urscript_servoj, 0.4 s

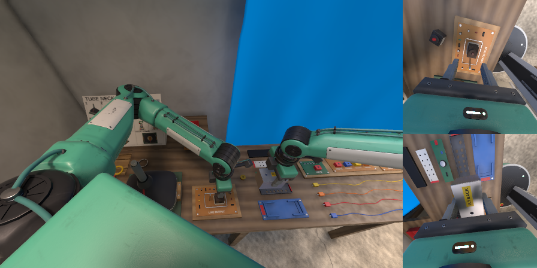R joints 101 25 -119 110 91 -64 -38, 502 -75 183, 0 0 -100, -86 -51 0, 56. L joints 77 34 -104 127 69 -81 38, 389 93 136, 0 1 -100, -85 -53 -1, 55. Torso joints 686. Base. Camera 127 36 727, 60 31 -73, 46 -89 0
servoj([1.7584, 0.4352, -2.0731, 1.9278, 1.5829, -1.1139, -0.6577]) # right
rq_move(126) # right
servoj([1.3526, 0.5847, -1.8120, 2.2109, 1.1969, -1.4054, 0.6679]) # left
rq_move(128) # left
set_torso([0.686])
set_base([0.000, 0.000, 0.0000])

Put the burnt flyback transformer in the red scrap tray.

servoj([1.7577, 0.4350, -2.0733, 1.9284, 1.5818, -1.1130, -0.6568]) # right
rq_move(149) # right
servoj([1.2793, 0.5430, -1.8732, 2.1363, 1.0961, -1.3449, 0.6493]) # left
set_base([0.000, 0.000, 0.0001])
